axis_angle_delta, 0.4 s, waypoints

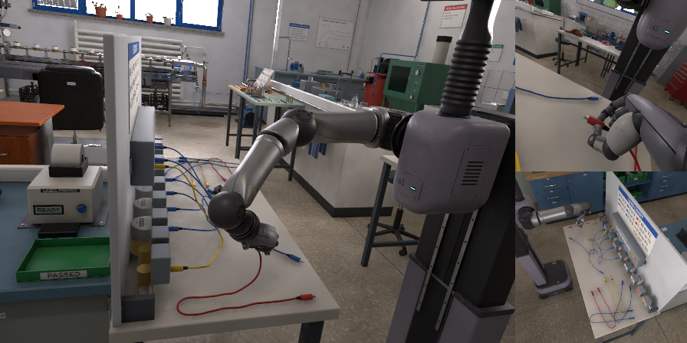R 446 -52 920, -1 -50 -87, -100 1 1, 1, tips 14 28 90, 15 47 92, 5 37 53, -8 36 47. Base. Camera 677 632 1352, -28 -90 -32, -96 26 10

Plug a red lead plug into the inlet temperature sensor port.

position: 3.8 -0.7 1.0; rotation: 0.03 0.00 1.00 28.3; gripper: 0.0; thumb: 0.2 1.6 -0.9; index: 0.3 -1.5 -1.0; middle: 0.0 0.0 0.1; ring: 0.0 0.0 0.0
base: 0.0 0.0 0.0
